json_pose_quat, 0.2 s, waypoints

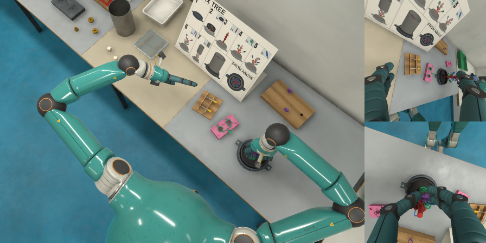R 397 -163 147, -8 3 -100, -9 99 4, 13, tips 0 -16 146, 12 12 146, -12 16 147. L 519 210 200, 39 -68 -62, -14 -71 69, 126, tips 0 73 146, 12 -71 147, -12 -72 147. Base. Camera 67 -38 1236, 28 16 -95, 46 -89 -1
{"right": {"position": [0.397, -0.163, 0.147], "rotation": [0.041, 0.047, -0.998, -0.019], "gripper": 0.013, "thumb": [0.000, -0.016, 0.146], "index": [0.012, 0.012, 0.146], "middle": [-0.012, 0.016, 0.147]}, "left": {"position": [0.519, 0.210, 0.200], "rotation": [0.378, 0.901, 0.010, 0.213], "gripper": 0.126, "thumb": [0.000, 0.073, 0.146], "index": [0.012, -0.071, 0.147], "middle": [-0.012, -0.072, 0.147]}, "base": [0.000, 0.000, 0.000]}

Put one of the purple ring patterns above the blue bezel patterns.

{"right": {"position": [0.401, -0.165, 0.143], "gripper": 0.000, "thumb": [0.000, -0.012, 0.144], "index": [0.012, 0.013, 0.146], "middle": [-0.012, 0.010, 0.145]}, "left": {"rotation": [0.378, 0.901, 0.009, 0.214]}}
